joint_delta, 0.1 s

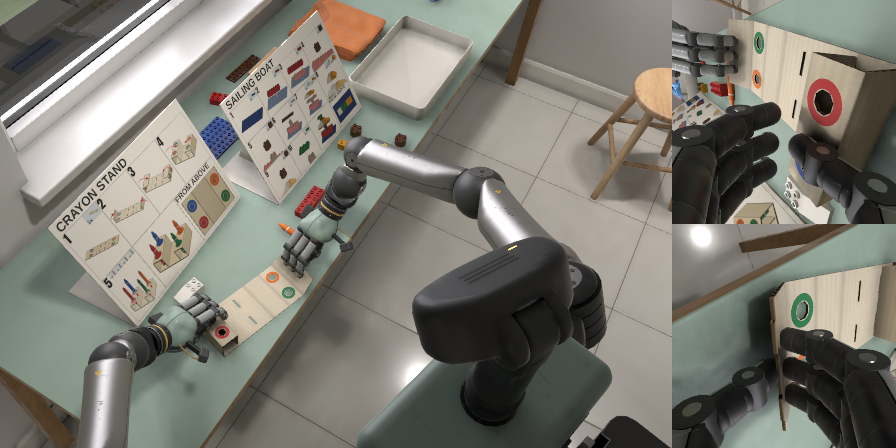R joints 63 37 -74 53 -67 25 12, 618 -207 32, 1 67 -74, 1 74 67, 0, tips 0 -10 144, 23 6 146, 0 5 146, -23 5 146. L joints 68 34 -93 70 -30 30 47, 629 25 71, 9 -83 -55, -4 55 -84, 6, tips 0 13 145, 23 -11 147, 0 -11 147, -23 -11 147. Torso joints 716. Base. Camera -32 379 1336, 41 -45 -79, -71 -71 3

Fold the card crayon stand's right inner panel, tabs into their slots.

R521502498573484393569500t500520489i500489495m500489495r500489495 L491495498489504506497515t500515504i500500500m500500500r500500500
